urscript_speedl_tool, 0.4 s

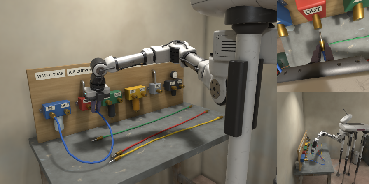R -218 334 1020, -20 94 28, 81 0 59, 14. Base. Camera 488, -1 24 97, 100 4 0

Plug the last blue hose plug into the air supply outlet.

speedl(in_tool([0.017, -0.003, -0.003, -0.01, 0.05, 0.02]), a=5)
rq_move(254)
set_base([0.000, 0.000, 0.000])
